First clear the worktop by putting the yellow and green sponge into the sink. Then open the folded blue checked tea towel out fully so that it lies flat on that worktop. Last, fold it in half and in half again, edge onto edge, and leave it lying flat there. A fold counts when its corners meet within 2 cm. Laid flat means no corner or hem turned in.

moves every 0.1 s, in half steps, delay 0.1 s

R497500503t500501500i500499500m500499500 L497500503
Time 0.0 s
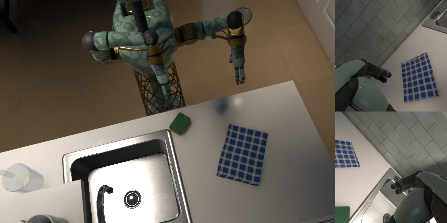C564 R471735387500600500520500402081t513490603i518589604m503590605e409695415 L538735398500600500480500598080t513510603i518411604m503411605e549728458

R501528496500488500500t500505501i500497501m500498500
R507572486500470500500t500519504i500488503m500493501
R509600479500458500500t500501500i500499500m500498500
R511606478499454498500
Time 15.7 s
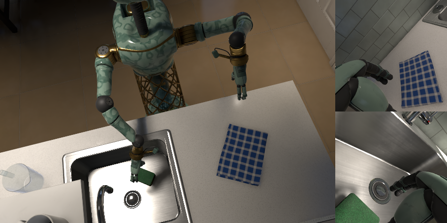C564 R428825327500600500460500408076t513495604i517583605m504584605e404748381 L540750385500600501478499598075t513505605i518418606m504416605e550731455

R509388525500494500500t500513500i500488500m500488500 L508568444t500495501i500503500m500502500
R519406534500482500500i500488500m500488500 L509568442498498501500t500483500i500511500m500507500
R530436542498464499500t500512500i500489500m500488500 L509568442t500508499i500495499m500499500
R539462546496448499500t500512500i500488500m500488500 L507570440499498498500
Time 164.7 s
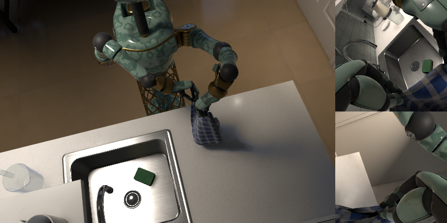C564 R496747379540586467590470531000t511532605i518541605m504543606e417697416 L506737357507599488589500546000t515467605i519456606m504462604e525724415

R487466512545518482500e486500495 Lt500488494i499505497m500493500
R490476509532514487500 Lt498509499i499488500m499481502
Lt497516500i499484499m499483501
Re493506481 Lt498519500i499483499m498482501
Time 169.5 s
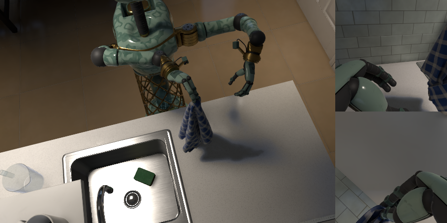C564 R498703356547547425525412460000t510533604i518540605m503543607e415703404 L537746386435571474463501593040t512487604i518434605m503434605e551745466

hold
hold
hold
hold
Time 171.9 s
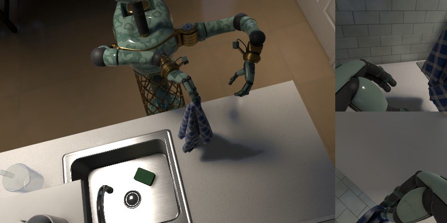C564 R498703356547547425525412460000t510533604i518540605m503544607e415703404 L537746386435571474463501593040t512487604i518434605m503434605e551745466

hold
L470504498502476499500t500497500i500503500m500503500
L445508494502452499500t500495500i500505500m500505500
R495498503 L434506495500444500500m500505500
L432506493500444500500t500496500i500505500m500505500
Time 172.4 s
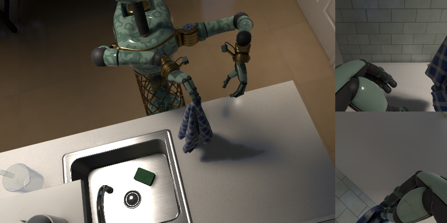C564 R499703356547547425525412460000t510533604i518540605m503544607e415703404 L530748384443572460443500582033t513484604i518438605m503437605e551745468

L433506491501444502500t500496500i500502500m500501500
L437506488499444502500t501486497i500509498m500504499
L440510483498446501500t500496499i500503499m500502499e486470371
L442512478499450502500t501488497i500509498m500506499e466464364
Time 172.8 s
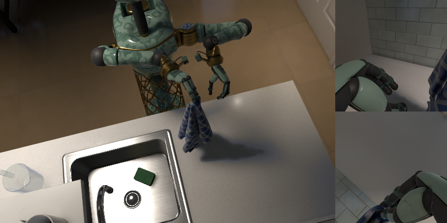C564 R498703357547547425524412460000t510533604i518540605m503544607e415703404 L516749381465572440414500551019t513475603i518445604m503441605e552741455

L445514471499458502500t500506501i500496501m500499500e452460382
L452516469498466501500m500498501e445460409
L465516470500476500500e455472440
L480516470500484500500e470482465
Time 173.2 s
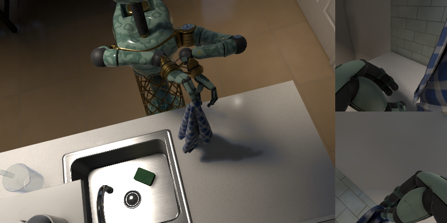C564 R498703356547547425524412460000t510533604i518540605m503544607e416703405 L506753374484571431403500523022t513478604i518443605m503442605e542732428

L494514470e483490484
L503512472e495494497
L503510472
L502508475
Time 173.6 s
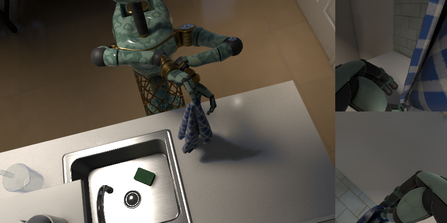C564 R499703357547547425525412460000t510533604i518540605m503544607e416703405 L506756367487571431402500518025t513480604i518442605m503441605e537729424

L498506486
L495502497
hold
hold
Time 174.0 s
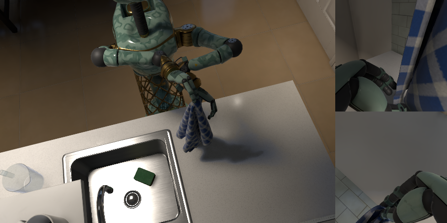C564 R498703356547547425525412460000t510533604i518540605m503544607e416703405 L506757363487571431402500518025t513480604i518442605m503441605e537729423

hold
L499500502
hold
hold
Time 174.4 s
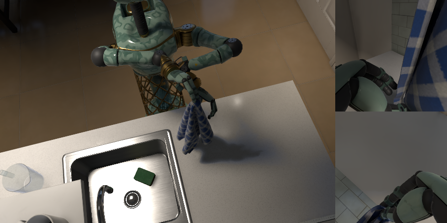C564 R499703357547547425525412460000t510533604i518540605m503544607e416703405 L506757364487571431402500518025t513480604i518442605m503441605e537729423

hold
hold
hold
hold
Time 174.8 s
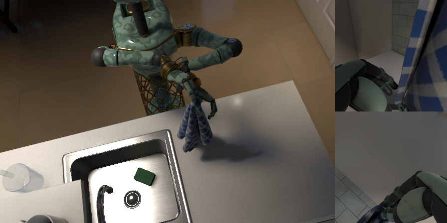C564 R499703356547547425525412460000t510533604i518540605m503544607e416703405 L506757363487571431402500518025t513480604i518442605m503441605e537729423

hold
hold
hold
L497498497t500498500i500502500m500504500
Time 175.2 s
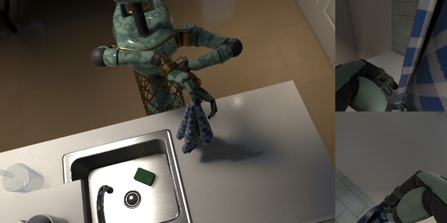C564 R499703357547547425525412460000t510533604i518540605m503544607e416703405 L506757363487571431402500518025t513480604i518442605m503441605e537729423

L499498490t500496500i500504500m500505500
L499498490m500505500
L496498493t500497500i500504500m500505500
L495498497t500497500i500504500m500505500
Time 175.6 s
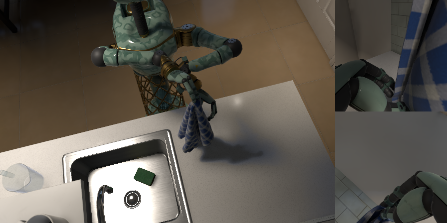C564 R499703356547547425525412460000t510533604i518540605m503544607e416703405 L507757361487571431402500518018t513476604i518445605m503446605e536729422

L496500501i500504501m500505500
Lt500497500i500504500m500506499
Lt500497501i500505500m500506500
Lt499497501i500507500m500505500
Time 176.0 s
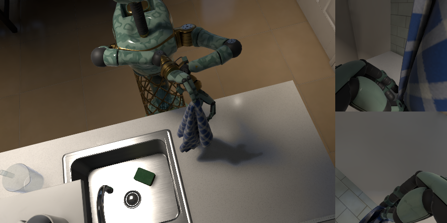C564 R499703356547547425525412460000t510533604i518540605m503544607e416703405 L507757361487571431402500518009t513474604i518450606m503453605e536729422

Lt499496500m500505500
Lt500494500i500507500m500505500
Lt500494500i500507499m500505500
Lt500494500i500506498m500504500
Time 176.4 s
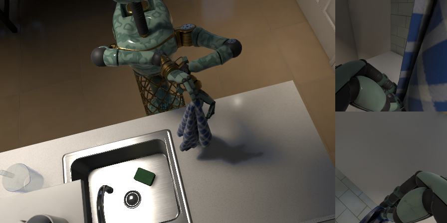C564 R499703356547547425525412460000t510533604i518540605m503544607e416703405 L507757361487571431402500518000t513469605i518457606m503459606e536729422

Lt500493499
Lt500491499
L496498501t501489496i499504498m501504498
Lt502479491i498512495m501507496
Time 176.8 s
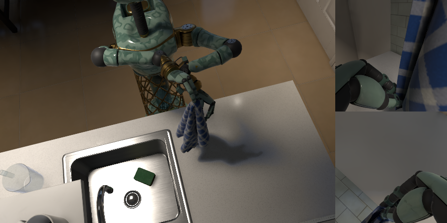C564 R499703356547547425525412460000t510533604i518540605m503544607e416703405 L507757361487571431402500518000t512467606i518458606m503460606e536729422

Lt504467484i497520490m502511493
L497500503t504466483i497522489m502511493
Li496521489
hold
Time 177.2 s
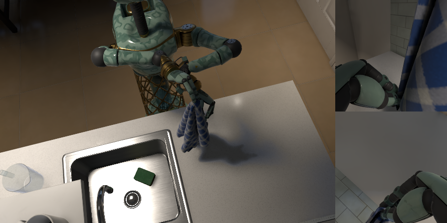C564 R499703356547547425525412460000t510533604i518540605m503544607e416703405 L506756361487571431402500518000t511464605i518459605m503462605e536729422

hold
hold
hold
hold
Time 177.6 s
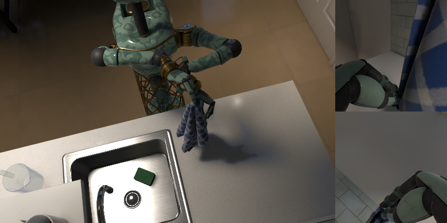C564 R499703356547547425525412460000t510533604i518540605m503544607e416703405 L507756361487571431402500518000t512464605i518459605m503462605e536729422

hold
hold
hold
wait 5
R490502503 L525488510509518487500
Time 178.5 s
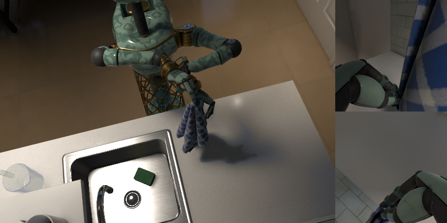C564 R499703356547547425525412460000t510533604i518540605m503544607e416703405 L506756361487571431402500518000t512464605i518459605m503462605e536729422

R482504503 L554474517518538475500
R482506503 L563466520521544472500
R483506505 L558460518521542470500
R480506501 L551450513517540464500
